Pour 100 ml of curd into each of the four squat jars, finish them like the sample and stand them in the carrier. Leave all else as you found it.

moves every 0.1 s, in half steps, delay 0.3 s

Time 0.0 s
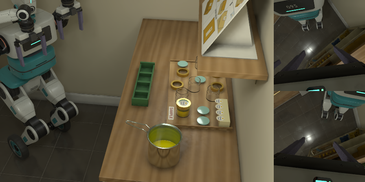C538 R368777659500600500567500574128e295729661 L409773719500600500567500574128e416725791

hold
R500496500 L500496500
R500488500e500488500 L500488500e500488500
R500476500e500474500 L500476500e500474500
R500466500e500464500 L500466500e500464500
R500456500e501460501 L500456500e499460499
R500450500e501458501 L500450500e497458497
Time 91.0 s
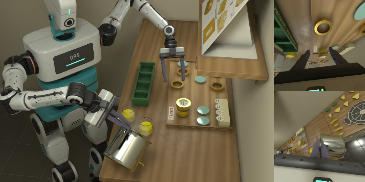C538 R493756512563575519450559437006e385733523 L554807660511571430599500516086e488729742

L554496597500482500500e487520507
L553496595500482500500e493516504
L554496594501482499500e494530506
L554496594501482499500e506530503
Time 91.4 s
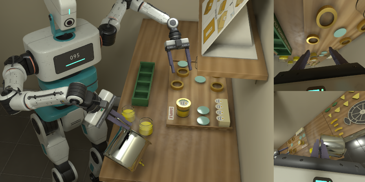C538 R493756511563575519450559437006e385733523 L566806681521570432596500529086e483734744

L553498595501482501500
L553498595501482501500e517526497
L553500595501482499500e521532495
L550504590501482499500
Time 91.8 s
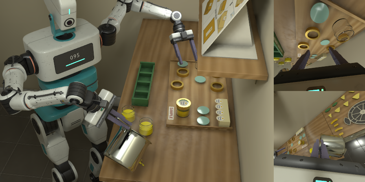C538 R493756511563575519450559437006e385733523 L576806699528571435592500540086e484740744

L538508570500486500500
L526508548500490500500
Re501498499 L513506524e508514497
hold
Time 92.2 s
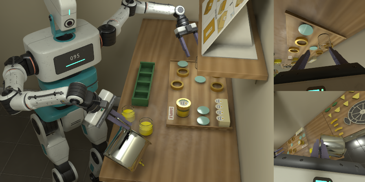C538 R493756511563575519450559437006e385733523 L586806718536571439586500551086e490746743

hold
hold
hold
hold
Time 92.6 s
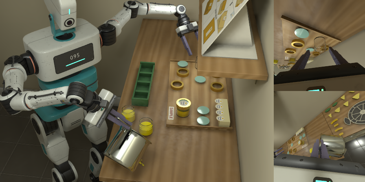C538 R493756511563575519450559437006e385733523 L588807721537571440585500553086e491748742

hold
hold
hold
L508514497
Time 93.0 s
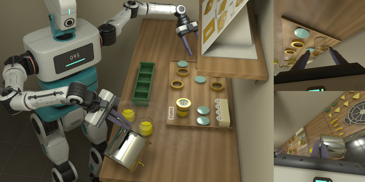C538 R493756511563575519450559437006e385733523 L588807721537571440585500553086e491748742

L514530491
L519542483
L519546480
L519544477
